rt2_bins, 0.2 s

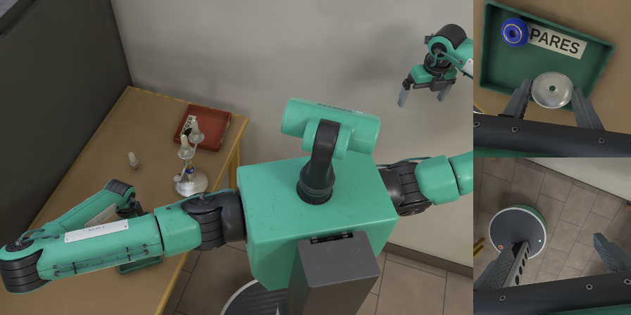R 354 -415 1232, 0 0 -100, 0 -100 0, 110. L 291 478 873, 1 -1 -100, 96 28 0, 54. Base. Camera -460 257 2207, 58 -9 -81, -17 -98 -1

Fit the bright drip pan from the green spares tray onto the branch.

0 128 128 128 128 128 128 0 140 109 163 128 128 114 140 128 128 128
